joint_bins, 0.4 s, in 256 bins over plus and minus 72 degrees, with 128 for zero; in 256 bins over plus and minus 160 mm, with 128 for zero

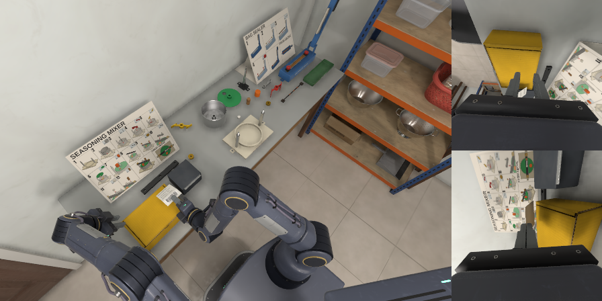R joints -33 60 -7 117 36 -64 -108, 543 -20 170, 93 1 -38, -38 0 -93, 0. L joints -12 61 -43 58 -136 -76 63, 624 187 185, 0 -44 -90, 100 -1 0, 26. Torso joints 570. Base. Camera 196 99 1151, 31 -38 -87, -73 -68 4

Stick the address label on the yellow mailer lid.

116 143 133 110 144 122 122 0 128 128 128 128 128 128 128 60 129 128 128 128
